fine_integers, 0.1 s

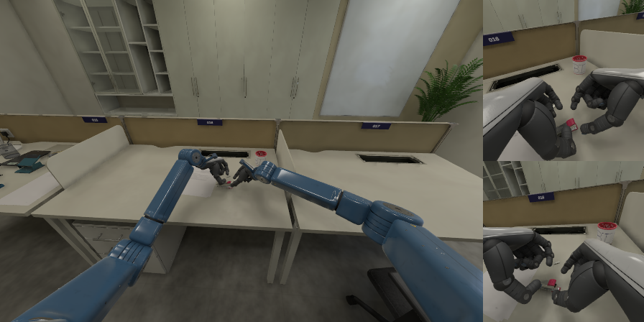R 882 95 54, 7 65 -76, 99 -10 0, 28, tips 21 32 177, 22 100 178, 9 61 106, -14 57 94, -30 55 85. L 885 142 62, -5 -46 -88, -99 11 0, 28, tips 24 -33 154, 24 -101 156, 9 -62 105, -14 -57 94, -30 -55 84. Camera 149 7 655, 84 5 -53, 6 -100 0
88203,9506,5389,-19097,-17274,-7159,2781,2122,3185,17669,2180,10047,17820,879,6145,10560,-1404,5705,9385,-3045,5540,8505,88519,14162,6178,18363,-20390,4502,2772,2369,-3255,15439,2359,-10121,15641,878,-6193,10526,-1394,-5720,9388,-3035,-5547,8434

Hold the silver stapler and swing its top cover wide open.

88215,9465,5408,-19126,-17259,-7184,2760,2127,3186,17669,2158,10068,17821,871,6193,10542,-1433,5726,9392,-3002,5538,8528,88525,14221,6164,18364,-20442,4470,2781,2372,-3248,15431,2359,-10137,15648,834,-6190,10511,-1399,-5728,9410,-3002,-5547,8432
